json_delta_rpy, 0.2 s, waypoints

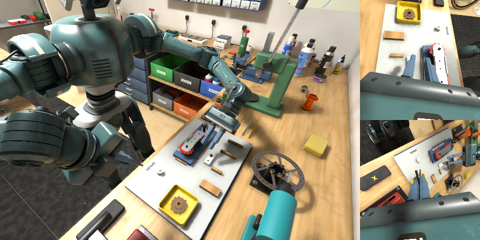R 430 -251 209, 1 57 -82, 21 80 56, 3. L 517 28 85, -14 -70 -70, -98 20 0, 23. Base. Camera 678 -404 557, -42 65 -64, 82 57 3

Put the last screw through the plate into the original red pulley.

{"right": {"position": {"x": -0.2, "y": 0.1, "z": 0.2}, "grip": 0.00}, "left": {"position": {"x": 18.4, "y": 12.8, "z": -16.9}, "rotation": {"roll": 0.5, "pitch": -0.5, "yaw": -3.5}}, "base": {"forward": -0.1, "left": 0.1, "turn_left": 0.0}}
